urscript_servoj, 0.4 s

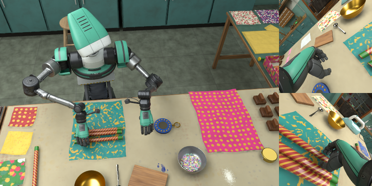R joints 114 39 -105 102 -119 67 -105, 600 -103 883, 0 1 -100, 100 -5 0, 34, tips 15 22 124, 21 71 126, 4 71 126, -12 71 122, -28 72 109. L joints 73 38 -33 91 47 -91 21, 642 238 970, -1 0 -100, -99 11 1, 33, tips 15 -23 124, 21 -70 126, 4 -71 125, -13 -71 122, -27 -74 109. Torso joints 173. Base. Camera 1478 26 2270, -65 14 -75, 20 98 1
servoj([1.9908, 0.6864, -1.8258, 1.7863, -2.0706, 1.1755, -1.8393]) # right
rq_move(165) # right
set_thumb([0.015, 0.022, 0.124]) # right
set_index([0.021, 0.071, 0.126]) # right
set_middle([0.004, 0.071, 0.126]) # right
set_ring([-0.012, 0.071, 0.122]) # right
set_little([-0.028, 0.072, 0.109]) # right
servoj([1.2778, 0.6646, -0.5733, 1.5868, 0.8236, -1.5948, 0.3684]) # left
rq_move(168) # left
set_thumb([0.015, -0.023, 0.124]) # left
set_index([0.021, -0.070, 0.126]) # left
set_middle([0.004, -0.071, 0.125]) # left
set_ring([-0.013, -0.071, 0.122]) # left
set_little([-0.027, -0.074, 0.109]) # left
set_torso([0.173])
set_base([0.000, 0.000, 0.0000])

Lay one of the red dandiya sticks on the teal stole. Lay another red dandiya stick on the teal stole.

servoj([2.0055, 0.6878, -1.8148, 1.7858, -2.0507, 1.1889, -1.8528]) # right
rq_move(147) # right
set_thumb([0.015, 0.018, 0.124]) # right
set_index([0.021, 0.074, 0.126]) # right
set_middle([0.004, 0.074, 0.126]) # right
set_ring([-0.012, 0.074, 0.122]) # right
set_little([-0.028, 0.077, 0.109]) # right
servoj([1.2773, 0.6653, -0.5728, 1.5884, 0.8241, -1.5952, 0.3689]) # left
set_thumb([0.015, -0.022, 0.124]) # left
set_little([-0.027, -0.073, 0.109]) # left
set_base([0.000, 0.000, 0.0002])
